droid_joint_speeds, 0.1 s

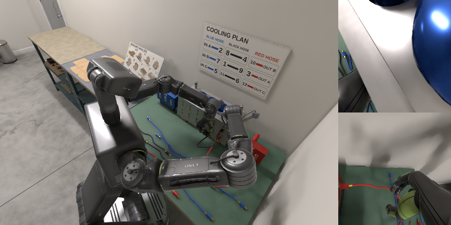R joints 115 33 -116 93 -86 103 -19, 503 -242 198, 16 10 -98, -26 -96 -14, 31, tips 15 24 124, 24 69 125, 6 69 125, -10 40 66, -22 39 59. L joints 88 8 -96 68 -88 89 -9, 532 -11 76, 15 -51 -85, 32 -79 53, 9, tips 15 -34 124, 24 -59 125, 7 -57 125, -10 -42 56, -22 -42 51. Torso joints 447. Base. Camera -1 -513 922, 33 63 -70, 90 -45 2

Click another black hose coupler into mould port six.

[0.00, 0.00, 0.00, -0.01, 0.00, 0.00, 0.00, 0.68, 0.000, 0.000, 0.000, 0.000, 0.000, 0.000, 0.000, 0.000, 0.000, 0.000, 0.000, 0.000, 0.000, 0.000, 0.000, -0.03, -0.09, 0.05, -0.31, 0.09, 0.06, -0.08, 1.00, 0.000, 0.000, 0.000, 0.000, 0.000, 0.000, 0.000, 0.000, 0.000, 0.000, 0.000, 0.000, 0.000, 0.000, 0.000, 0.000, 0.000, 0.000, 0.00]
